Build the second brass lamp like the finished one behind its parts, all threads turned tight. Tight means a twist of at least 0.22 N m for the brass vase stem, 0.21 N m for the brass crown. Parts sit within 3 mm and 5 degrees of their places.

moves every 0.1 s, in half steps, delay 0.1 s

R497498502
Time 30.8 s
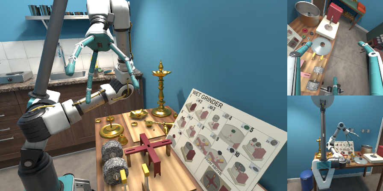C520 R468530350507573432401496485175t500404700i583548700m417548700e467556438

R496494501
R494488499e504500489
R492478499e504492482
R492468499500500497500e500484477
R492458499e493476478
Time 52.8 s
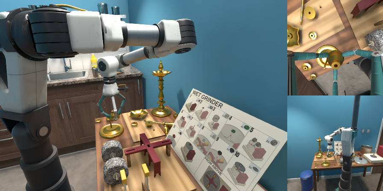C520 R454600438500600500435500424048t500471678i527516679m474516679e530500399

R448504564e462504565
R468512538i473488487m525488489
hold
hold
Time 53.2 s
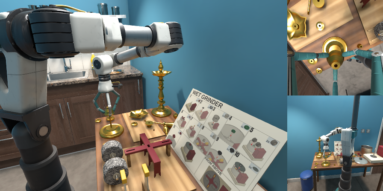C520 R446600448500600499435500424048t500471678i527516679m473516679e522501413

R497498500
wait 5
Rt500515495m526489489
R499496498
hold
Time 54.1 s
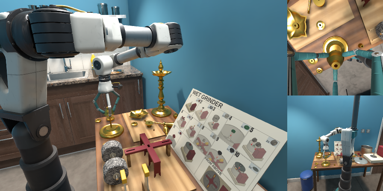C520 R445601449500600500435500424048t500471678i527516679m474516679e522501413

hold
R498504497
R498512497
R498518497
R498516497
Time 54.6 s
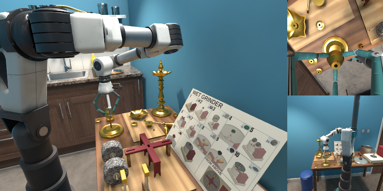C520 R446602448500600500435500424048t500471678i527516679m474516679e522502413

hold
R496502498
hold
hold
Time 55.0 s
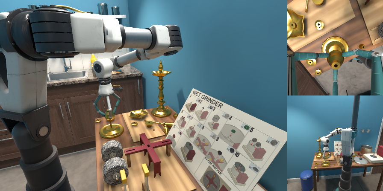C520 R446604448500600500435500424048t500471678i527516679m474516679e522503413

hold
R499516498
R499536498
R499556498i472488486m527489488
R498560497
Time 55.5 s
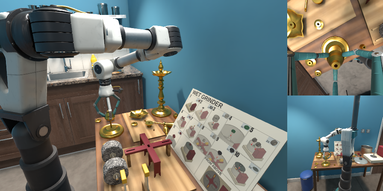C520 R446607448500600500435500424048t500471678i527516679m473516679e521505413

R498562497
R498558497500500500500t500514496e494526502
R498548497
R499534498t500510497i479490491m521492492
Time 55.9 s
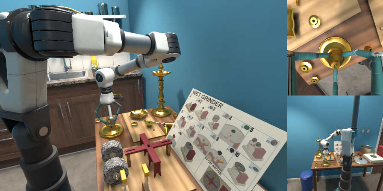C520 R446618448500600500435499424048t500471678i527516679m473516679e520511414

R499518498t500504499i492496498m507497498
Rt500500501i500500502m500500502
hold
hold
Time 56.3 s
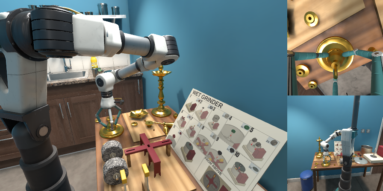C520 R446622448500600500435499424050t500470679i527517680m472517680e519513415

hold
R499476498
R498450497
R499414498
R496392501t500499501i500500499m500500499
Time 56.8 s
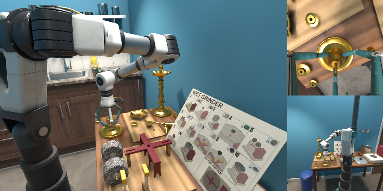C520 R446620448500600500435500424050t500471679i527517681m473516681e520511414

R492382519t500496501i502501499m498501499e509438498
R488390540t500496501i503501500m497501500e497442512
R481408566t500496500e481454530
R477430584t500498500e472468539
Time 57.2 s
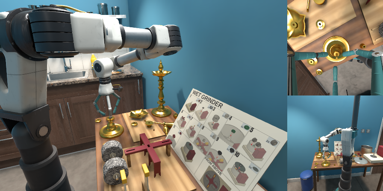C520 R445602451500600500435500424054t500467680i529517681m471517680e521502414

R478450579m499501500
R483464562t500499500
R489480534
hold
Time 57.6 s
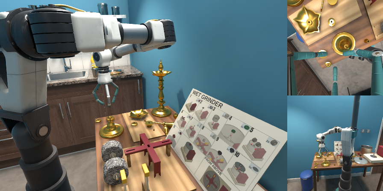C520 R442592463500600499435499424057t500465680i530517681m470518681e516497421

hold
R497498500
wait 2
Rt500497503i503502502m497501502
Rt500483511i515509511m486508511
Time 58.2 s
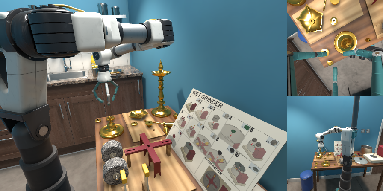C520 R441591465500600500435499424058t500464681i530517681m470518681e515497422

Rt500462518i533519518m467519518
Rt500452514i543525514m457525514
Rt500463506i528516507m472516507
Ri518510500m483510500
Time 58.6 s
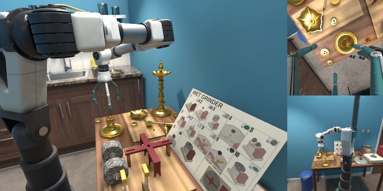C520 R441591465500600500435500424156t500415700i573542700m427542700e515497422

Rt500494499
Ri504502499
Rt500499500
R495502509t500506500i495497500m505497500
R491508530t500512500i490494500m510494500
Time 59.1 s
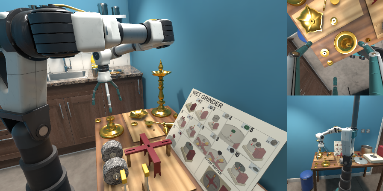C520 R441591465500600500435500424175t500404699i583548699m417548699e515497422

R484528551t500512500i490494500m510494500
R481554566t500512500i490494500m510494500
R479578570t500512500i490494500m510494500
R480590569t500512500i490494500m510494500
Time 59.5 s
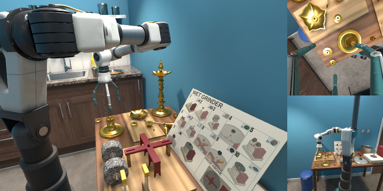C520 R440595472500600499435499424149t500419700i570541700m430541700e511500426

R484586554502500499500t500512500i490494500m510494500
R489570534t500512500i490494500m510494500
R492548516t500512500i490494500m510494500
R497524505t500512500i490494500m510494500
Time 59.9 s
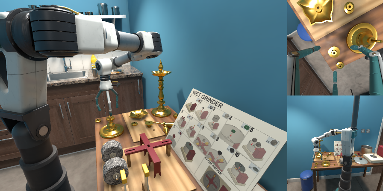C520 R437610482500600499435499424117t500436700i557533700m444533699e504509432

Rt500512500i490494500m511494500
Rt500512500i490494500m511494500
Rt500505500i490494500m510495500
Rt500505500i496498500m504497500
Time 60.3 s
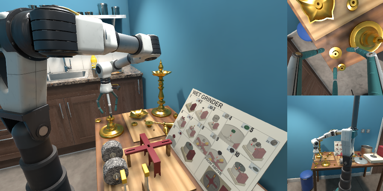C520 R437613483500600500435500424085t500453700i544525700m457525699e503510432

Rt500501500m501499500
Rt500508499i493496499m507496499
Rt500501500i498499500m501499500
Rt500505499i494497499m506497499
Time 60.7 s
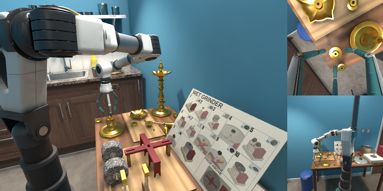C520 R437613483500600500435500424072t500458699i538521699m464521699e503510432

Rt500497500i502501500m498501500
hold
R499502498t500500501i500500501m499501501
R496524498
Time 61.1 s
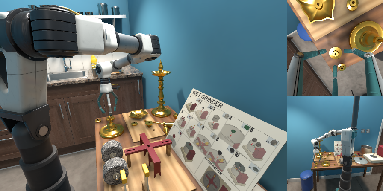C520 R437613483500600500435500424070t500458699i536521699m465520699e503510432

R495548497e491522502
R493558495
R496552498
R498534497
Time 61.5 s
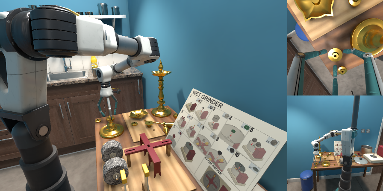C520 R436620483500600499435500424067t500461700i534520700m466520700e502513433

hold
hold
Rt500503500i497499500m502498500
Rt500505500i495497500m504497500
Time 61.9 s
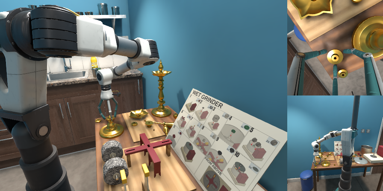C520 R437623483500600500435500424066t500461700i534519700m466520700e501515433

Rt500505500m504497500
Rt500505500i495497500m505498500
Rt500506500i495497500m505498500
Rt500500499i499500500m505497500
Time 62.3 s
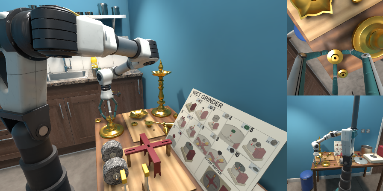C520 R437623483500600500435500424054t500466700i529517700m471517700e501515433

Rt500504499i494497499m505497499
Rt500513497i484491496m514491496
Rt500521495i475485492m523486492
Rt500523494i473484490m527484491
hold
Ri474484491
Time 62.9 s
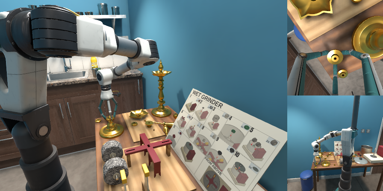C520 R437624483500600500435500424050t500469699i526516700m473516700e501516433

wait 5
R497494500
hold
hold
R499496498
hold
hold
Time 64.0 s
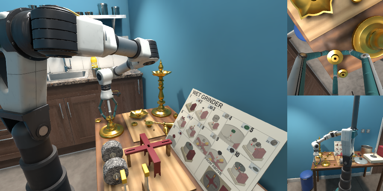C520 R437623483500600500435500424050t500469699i526516699m473516700e501515433

R497494500
R497490500
R497480500
R498470497
R500452487t500521495m526483491
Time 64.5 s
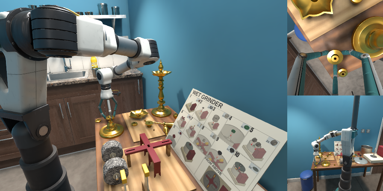C520 R436622483500600500435500424050t500469699i526516699m473516700e501515433

R505434473
R511414446
R518404420
R523398403
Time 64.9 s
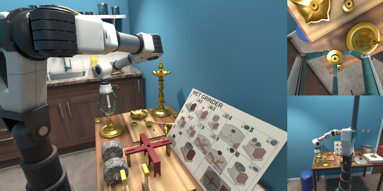C520 R438611478500600500435500424050t500469699i526516699m473516700e505510430

R524400395e564442439
R525412389e562448433
R525430386e560456430
R522466401e549476439
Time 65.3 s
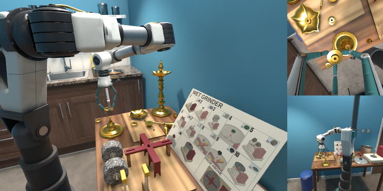C520 R442596460500600501435500424050t500469699i526516699m473516700e516500421

R514494428
R506508459
Ri475483491m526483490
hold
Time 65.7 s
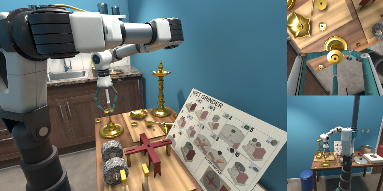C520 R445594449500600500435500424050t500469699i526516699m473516699e522497413

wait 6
R497498500
Rt500521495i474485491m525482491
hold
R498498497
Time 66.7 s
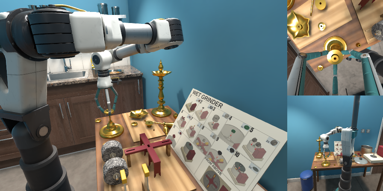C520 R445594448500600500435500424050t500468699i527515699m473516699e522498413

hold
hold
R498504497
R499512496
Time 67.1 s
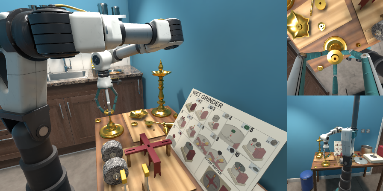C520 R445595448500600500435500424050t500468699i526515699m473516699e522498413

R499518496
R499516496
R499510498
hold
